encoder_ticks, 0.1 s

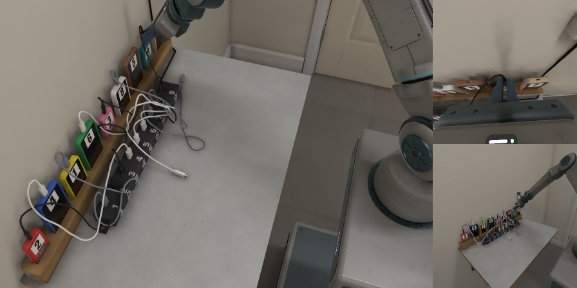R joints 47 48 31 93 9 4 -43, 716 -242 149, 70 1 -71, 2 -100 0, 7. Torso joints 522. Base. Camera 281 528 891, 18 -55 -81, -95 -31 -1
2588,2599,2405,3110,2149,2091,1556,7,522,0,0,2048

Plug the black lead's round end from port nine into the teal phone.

2588,2601,2405,3110,2148,2089,1556,0,522,0,0,2048
